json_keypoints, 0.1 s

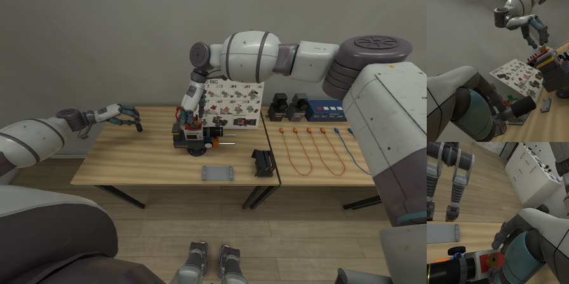R 559 155 244, 10 -2 -100, -87 49 -10, 36, tips 21 30 153, 34 86 154, 9 86 155. L 591 515 157, 40 -49 -77, -47 61 -64, 14, tips 21 -39 153, 34 -73 155, 8 -74 154. Base. Head 8 54. Camera 101 10 718, 58 8 -81, 14 -99 0
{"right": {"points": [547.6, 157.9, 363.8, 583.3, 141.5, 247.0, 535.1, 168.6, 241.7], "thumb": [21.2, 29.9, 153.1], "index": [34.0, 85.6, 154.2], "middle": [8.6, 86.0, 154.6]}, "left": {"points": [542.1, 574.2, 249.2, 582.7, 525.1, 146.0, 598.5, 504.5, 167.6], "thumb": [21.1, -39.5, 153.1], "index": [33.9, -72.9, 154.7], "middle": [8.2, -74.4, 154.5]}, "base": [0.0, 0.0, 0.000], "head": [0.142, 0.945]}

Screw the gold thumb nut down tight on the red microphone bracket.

{"right": {"points": [545.1, 155.4, 362.6, 585.7, 155.3, 246.3, 530.3, 155.9, 240.3], "thumb": [21.0, 29.7, 153.1]}, "left": {"points": [541.7, 574.8, 248.5, 585.4, 521.4, 149.8, 594.8, 509.2, 162.6], "thumb": [22.3, -57.0, 147.7], "index": [32.4, -64.1, 151.8], "middle": [8.3, -65.6, 150.6]}, "base": [-0.1, 0.0, 0.000]}
